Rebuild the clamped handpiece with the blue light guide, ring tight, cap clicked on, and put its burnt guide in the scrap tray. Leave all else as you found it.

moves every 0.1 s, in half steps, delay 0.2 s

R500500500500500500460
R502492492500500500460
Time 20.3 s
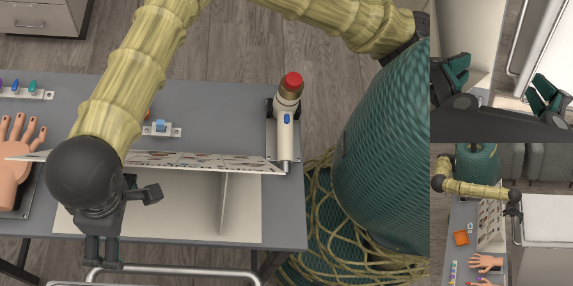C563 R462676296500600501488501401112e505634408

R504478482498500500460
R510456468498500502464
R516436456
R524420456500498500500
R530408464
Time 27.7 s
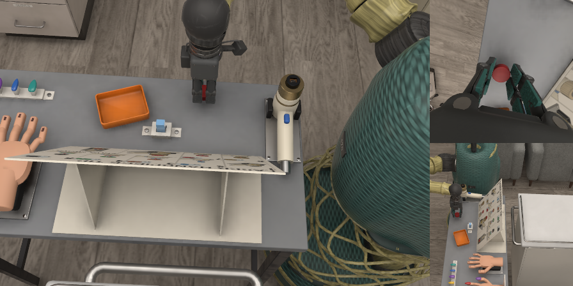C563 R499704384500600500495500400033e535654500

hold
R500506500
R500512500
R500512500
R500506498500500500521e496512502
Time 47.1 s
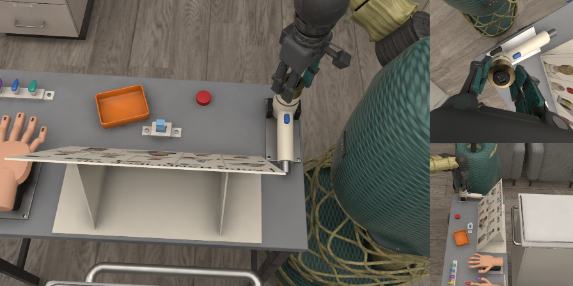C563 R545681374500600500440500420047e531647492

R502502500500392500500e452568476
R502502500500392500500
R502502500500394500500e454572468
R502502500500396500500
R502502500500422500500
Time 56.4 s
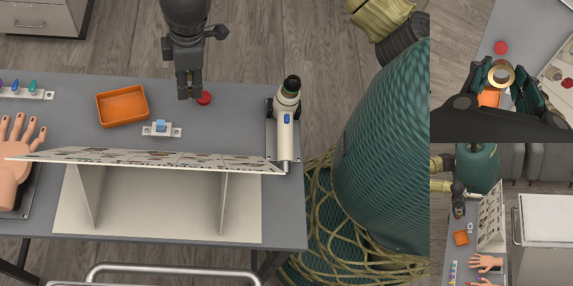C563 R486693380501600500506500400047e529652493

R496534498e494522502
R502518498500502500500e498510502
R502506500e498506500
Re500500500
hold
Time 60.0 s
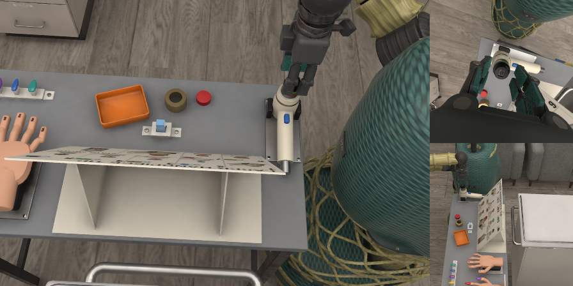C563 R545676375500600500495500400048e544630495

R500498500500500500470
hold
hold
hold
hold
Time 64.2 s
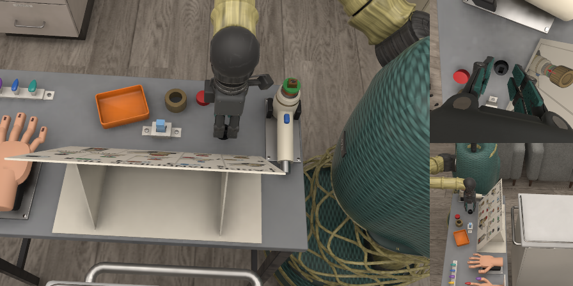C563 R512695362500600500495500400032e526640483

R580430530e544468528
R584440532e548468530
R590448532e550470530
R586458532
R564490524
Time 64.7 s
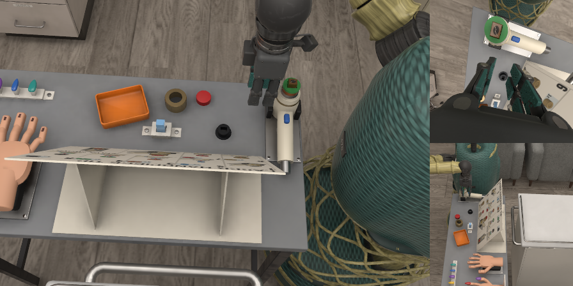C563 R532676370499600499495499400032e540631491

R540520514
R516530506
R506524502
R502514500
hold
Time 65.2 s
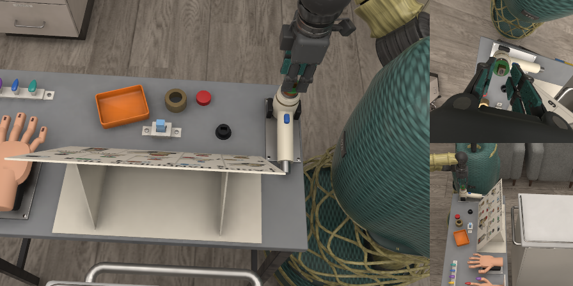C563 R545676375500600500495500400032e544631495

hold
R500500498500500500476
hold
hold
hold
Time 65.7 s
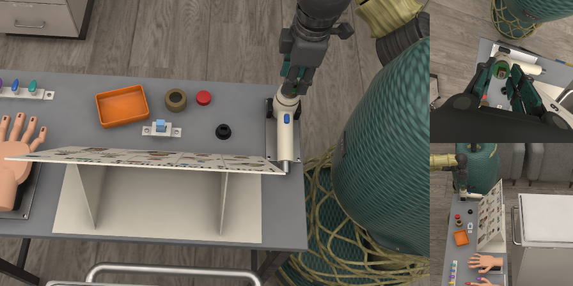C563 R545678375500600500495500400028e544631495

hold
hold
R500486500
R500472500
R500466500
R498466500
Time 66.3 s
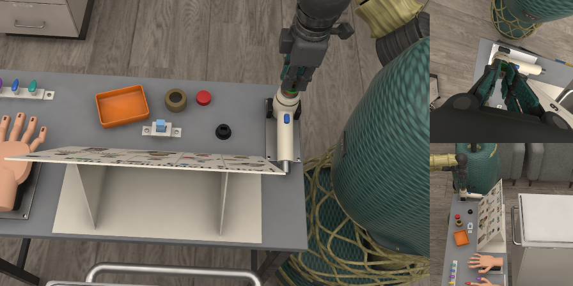C563 R545676375500600500495500400013e545630495

R484468500
R466474500
R434488500
R408500502e472526492
R396508502e466532490
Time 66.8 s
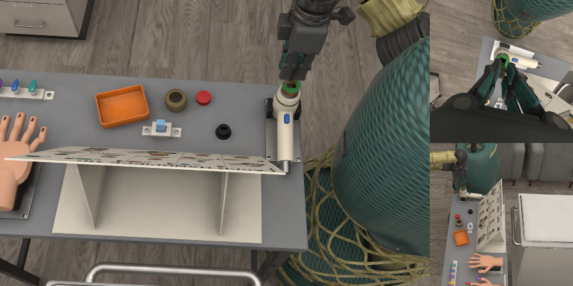C563 R537667375500600500495500400013e544629494

R392514502
R392516502
R392516502
R392518502
R392520502
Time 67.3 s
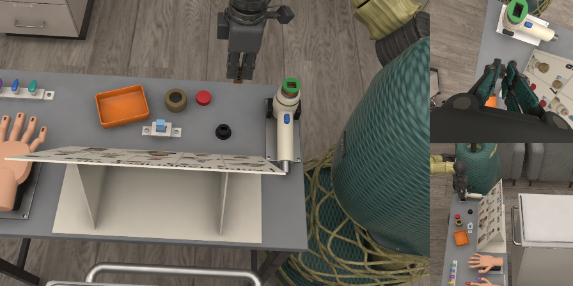C563 R510670376501600500495500400013e535637491

R392522500e466526478
R394522500e466526476
R394524502e468522474
R394526502e468522472
R396530502e468522470
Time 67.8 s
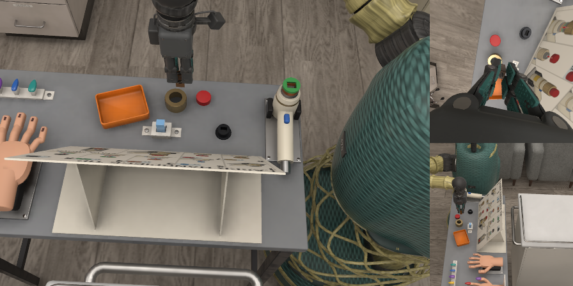C563 R477677377502600500495500400013e526644485

R398538502e466524468
R414544500e470526474
R434548500
R462542500
R488532498
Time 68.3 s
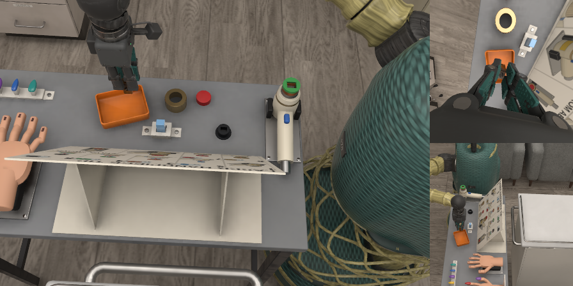C563 R454686377501600500495500400013e518651478

R500516498
hold
hold
hold
hold
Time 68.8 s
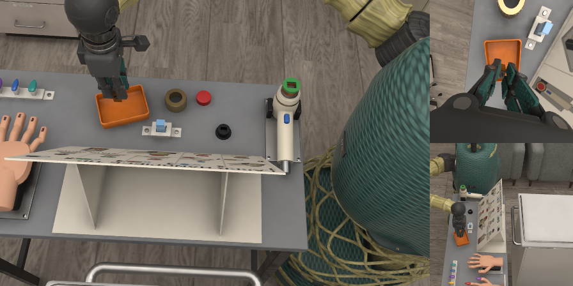C563 R451692377500600500495500400013e517653478

R500514498
R500528498
R500532500
R500526500
R500518500
R500512500
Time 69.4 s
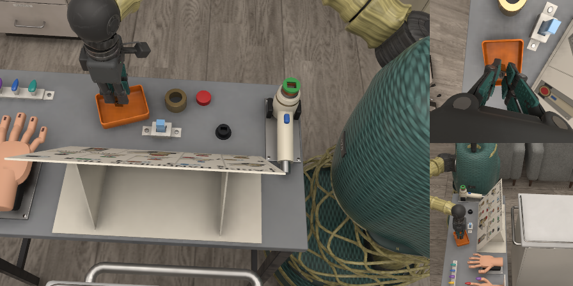C563 R451698377500600500495500400013e516655478

R500506500
R502504498500500500518
hold
R500500500
hold
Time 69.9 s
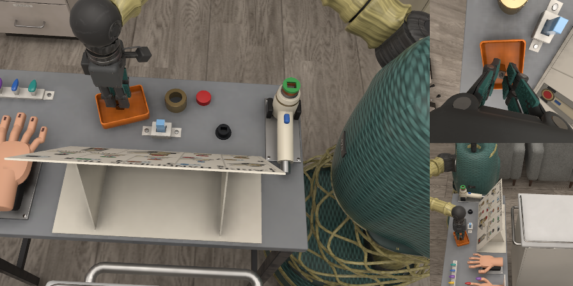C563 R451700377500600500495500400031e516656479

hold
hold
R500484498
R502466498
R514448492
R528438482
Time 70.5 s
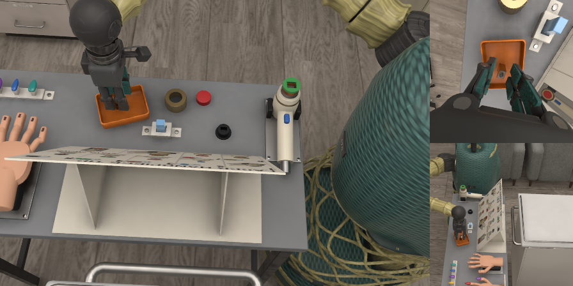C563 R451698377500600500495500400032e517654478

R550446466e504472488
R568466454e502480490
R576486450e500482488
R574502452e498486488
R558526462e496502494
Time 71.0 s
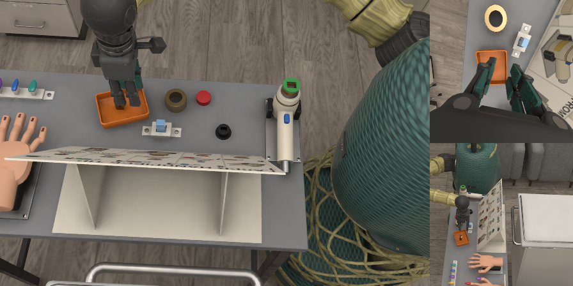C563 R466685368500600500495500400032e518647476

R536542476e494514500
R516542490e494518502
R504528498e496514502
R502514500
R500504500500500500500
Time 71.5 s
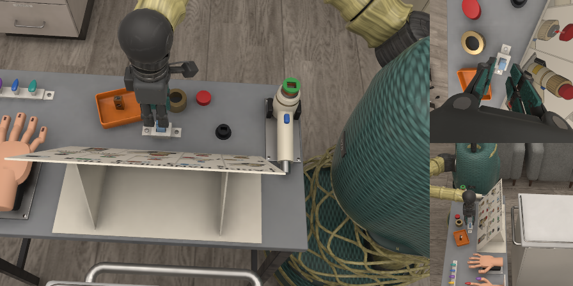C563 R474693362500600500495500400032e517649475

hold
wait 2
R504510498
R508520496
R506522498
R502518500
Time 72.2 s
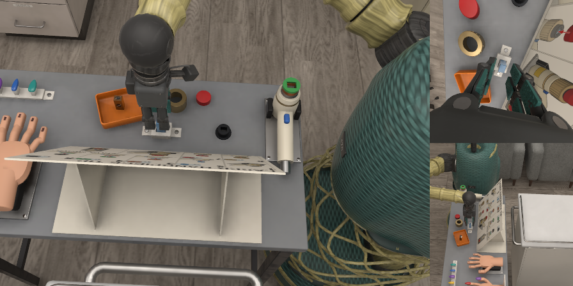C563 R475696362500600500495500400032e516650475

R502512500
R500506500
R500502498
hold
R502500500500500500476
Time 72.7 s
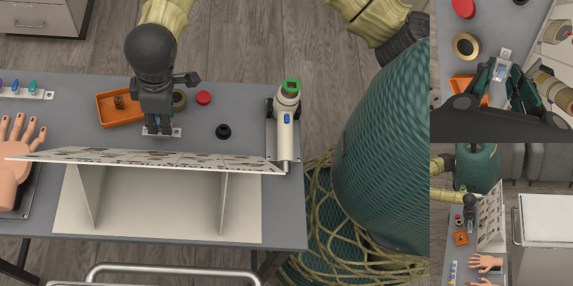C563 R475699362500600500495500400032e516652476

hold
hold
hold
hold
R500498500500500500494
hold
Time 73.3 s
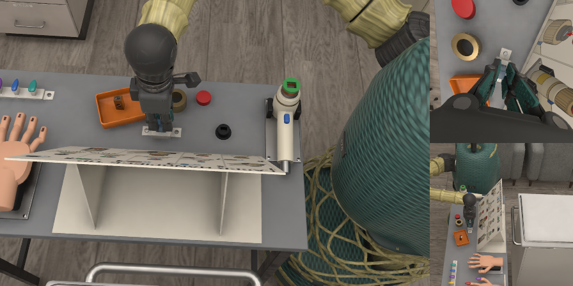C563 R476699362500600500495500400013e516652476

R500500498
hold
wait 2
R500484500
R500470500
R502460500
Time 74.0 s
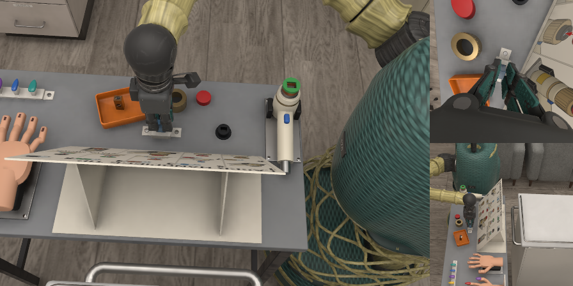C563 R475698362500600500495500400013e516651476

R508456500
R528446504
R552438510
R574440514e528472524
R588448516
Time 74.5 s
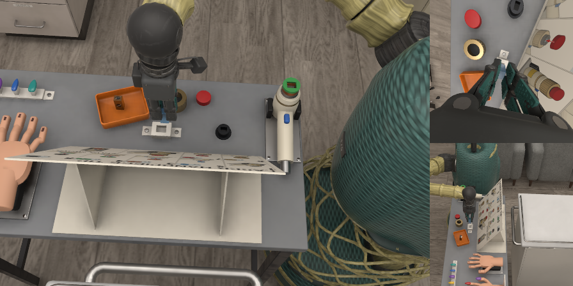C563 R482685363500600500495500400013e520644477

R596456516
R598462518
R600466518
R600470518
R600472518e534480524
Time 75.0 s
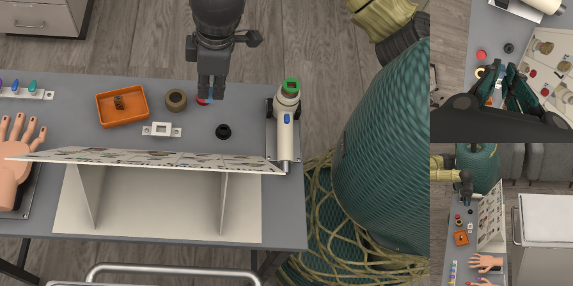C563 R507673368499600500495500400013e531636485

R600474518
R600476518
R600478518
R590488516
R574502514
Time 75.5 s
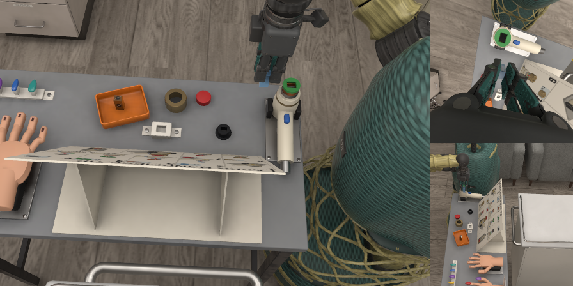C563 R535666373499600500495500400013e542629492

R542516508
R512522500
R500516498
hold
hold
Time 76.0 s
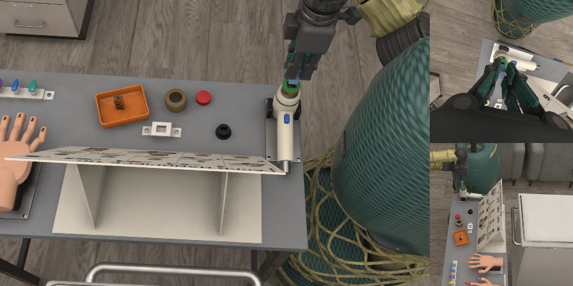C563 R545669375500600500495500400013e545628494

hold
hold
R500502500
R500504500
R500504500
R500504498
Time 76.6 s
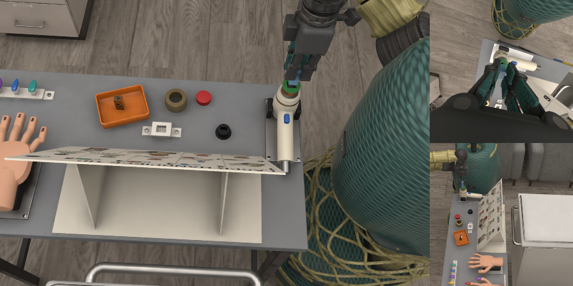C563 R545669375500600500495500400013e545629495

R500506498
R500510500
R500512500
R500510500
R500508498
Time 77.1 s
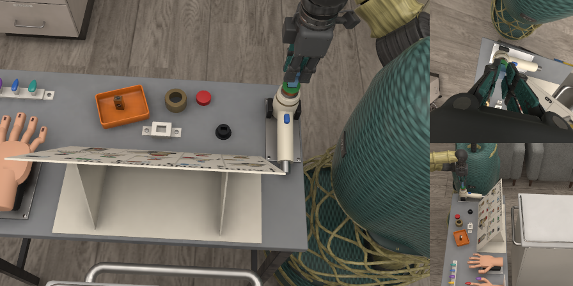C563 R545671375500600500495500400013e545629495

R500506498
R500506500
R500506500
R500506500e492508498
R500506498
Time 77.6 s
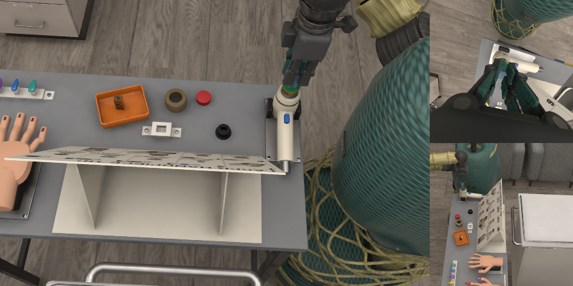C563 R545673375500600500495500400013e544630495

R500508498
R500508500
R500508500
R500510500
R500510500
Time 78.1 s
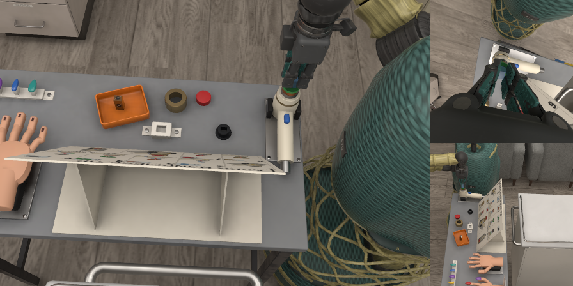C563 R545675375500600500495500400013e543632495

R500508500
R500506500
hold
hold
R500502500500500500526
R500500500
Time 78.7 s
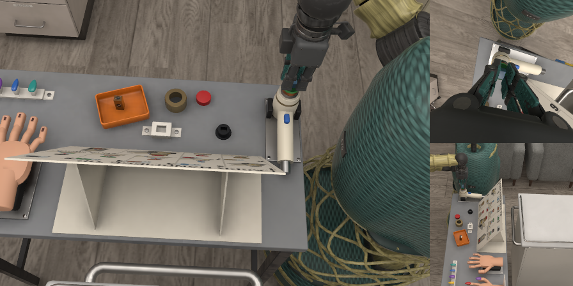C563 R545677375500600500495500400013e542632495

R500498500
R500494498
R500482498
R496472498502500500508
R472478488
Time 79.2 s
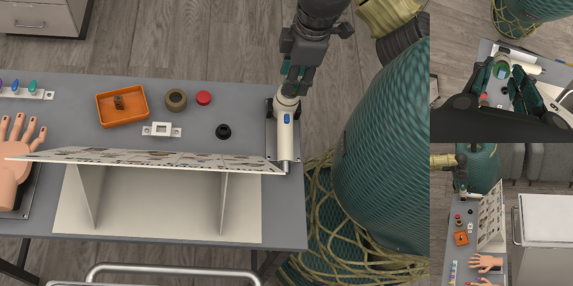C563 R545677375500600500495500400040e543632495

R446494478500500500500
R426518472
R420536470
R418548468
R420554468
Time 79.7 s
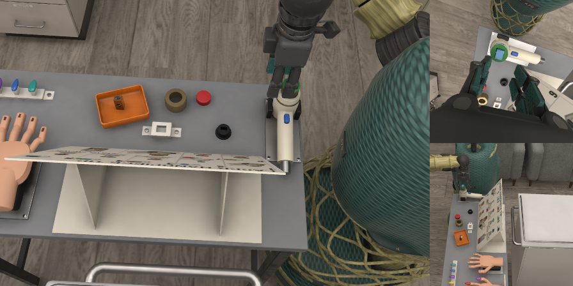C563 R532676370501600500495500400048e536633489

R426560472e456538472
R436564474e458542474
R456568482
R476564490
R490548496
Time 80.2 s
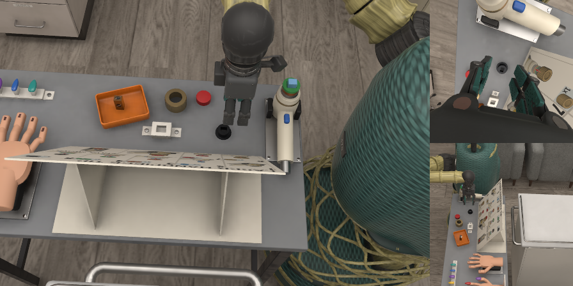C563 R512692362501600500495500400048e524643482

R498532498
hold
R500504500
R500500500
hold
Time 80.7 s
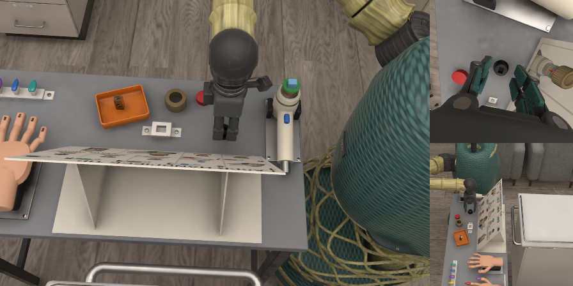C563 R510701362500600500495500400048e523646482

hold
R500510500
R500522500
R500522500
R500516500
R500512500
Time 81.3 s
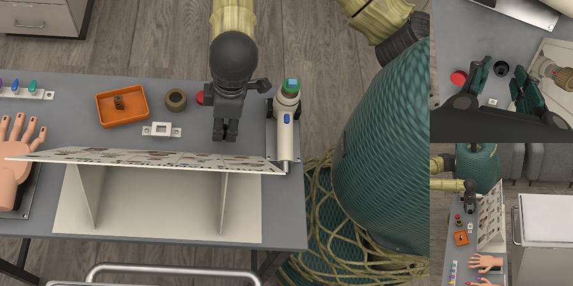C563 R510704362500600500495500400048e522648482

R500508500
hold
hold
R500500498500500500470
hold
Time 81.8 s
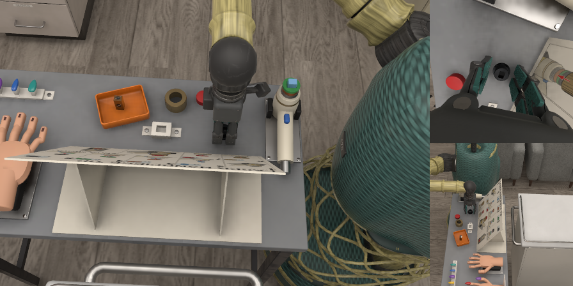C563 R510707362500600500495500400048e522649482

hold
hold
hold
hold
R500482500500500500491
R502460502
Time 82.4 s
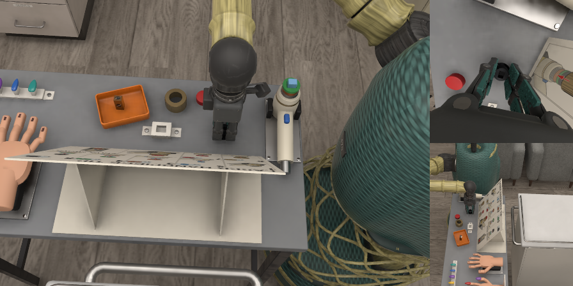C563 R510707362500600500495500400025e522649482

R512436504
R524420508e522464506
R542414514e528462512
R556418520e536460518
R568426524e542460522
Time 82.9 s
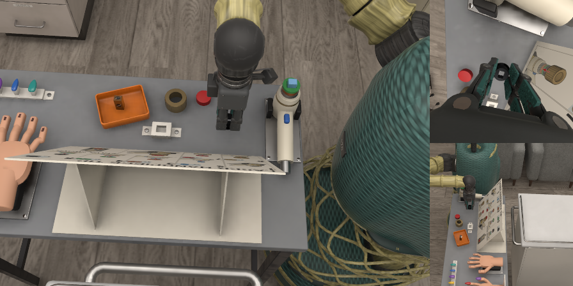C563 R514691363500600500495500400025e527640484

R576434528e544464524
R580440530e546468526
R582448530e546470526
R576466528e540480524
R564486522
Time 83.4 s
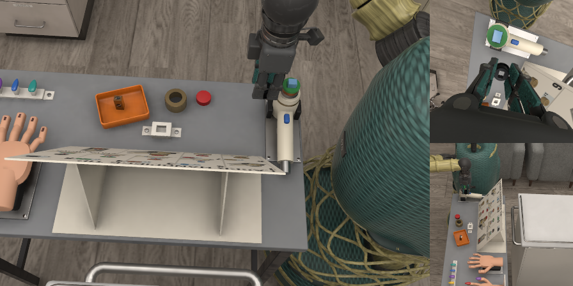C563 R534672371499600500495499400025e540631491

R536506512
R510520504
R500518500
hold
hold
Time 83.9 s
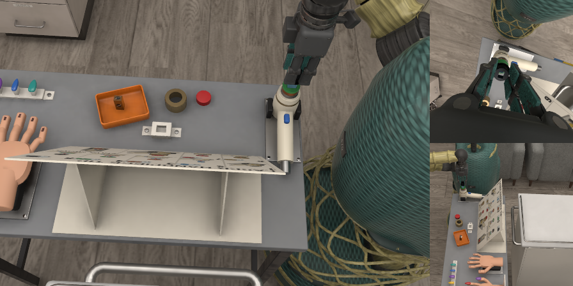C563 R545672375500600500495500400025e544630495

hold
hold
R500504498
R500508498500502500500
R500510500
R500508500
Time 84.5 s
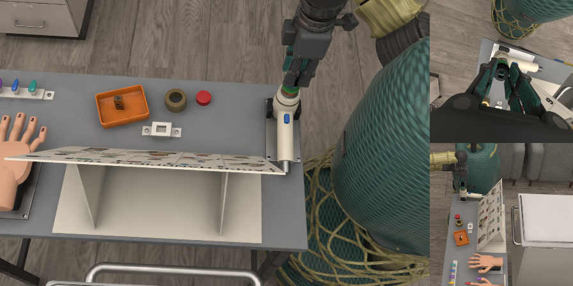C563 R545672375500600500495500400025e544630495

R500508500
R500508498
R500508500
R500508500
R500510500
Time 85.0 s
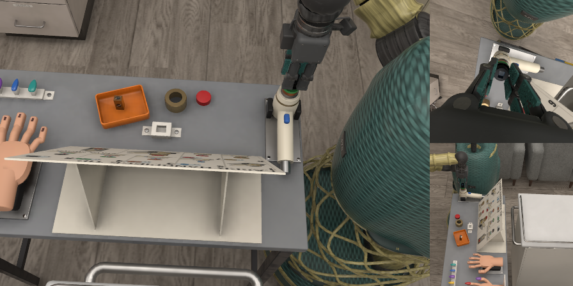C563 R545675375500600500494500400025e543631495

R500508498
R500504498
hold
hold
R500500500500500500523
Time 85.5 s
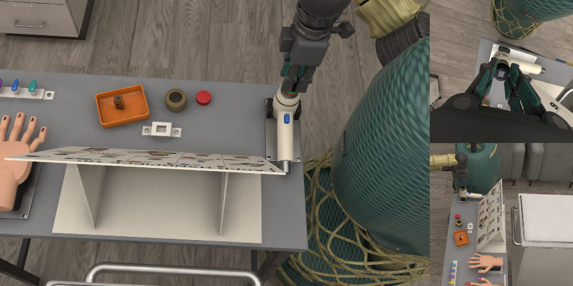C563 R545676375500600500494500400025e543632495

hold
R500498500
R500494498
R500480498
R494466500500500500518
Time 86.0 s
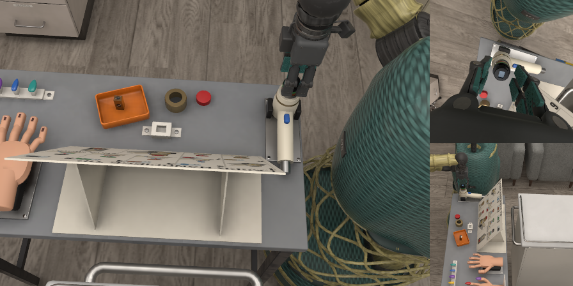C563 R545676375500600500494500400048e543631495

R460474504
R422496506
R400516508
R396526510e470542500
R396530510e470542498
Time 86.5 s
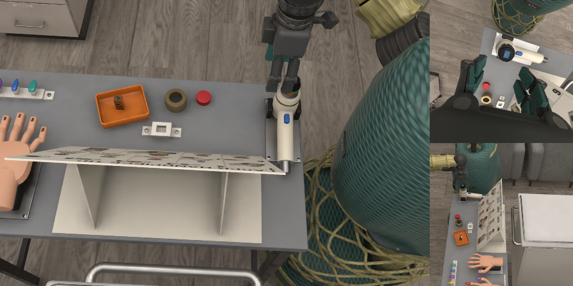C563 R530673376501600500494500400066e541634495

R394534510e472538496
R396536510e474536494
R398538508e474534492
R398542508500498504500e472536488
R402548508
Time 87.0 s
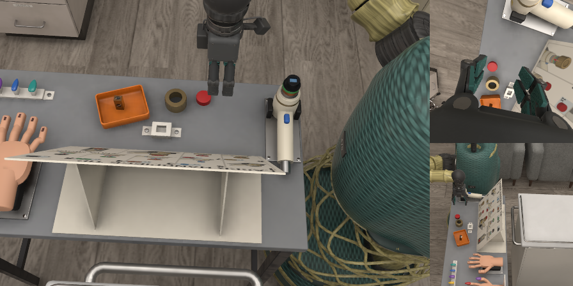C563 R502682379501600500494500400066e533645494

R420556506
R444558504
R472548502
R490534500
R500518498
